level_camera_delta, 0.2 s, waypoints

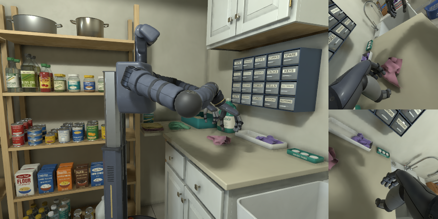R 328 218 922, 0 100 0, 100 0 -3, 43, tips 15 18 124, 21 76 125, 4 76 125, -13 76 122, -28 78 109. L 318 253 1276, 0 100 0, -68 0 73, 43, tips 15 -18 124, 21 -76 125, 4 -76 126, -12 -76 121, -28 -78 109. Base. Camera 1286, 0 13 99, 100 -1 0

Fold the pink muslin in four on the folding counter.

R499507516500492500495t501506500i500498500m500499500r500499500l500499500 L500500500t500501500i500500500m500500500r500500500l500500500 B500500500
